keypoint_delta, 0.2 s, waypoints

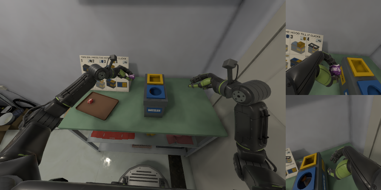R 252 327 384, -62 65 44, 57 -1 82, 23, tips 15 28 125, 24 66 125, 6 66 125, -10 40 66, -21 39 59. L -79 392 527, 74 66 10, 14 -1 -99, 34, tips 15 -20 124, 24 -69 126, 6 -69 125, -10 -43 56, -22 -41 51. Base. Head 3 47. Camera 642, 0 73 68, 100 0 0

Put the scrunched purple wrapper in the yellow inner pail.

R500500500503499504498499496t500499499i500500500m500499500r500500500l500500500 L552501518498497504508496474t501487497i499507498m500504499r500500500l500500500 B500500500
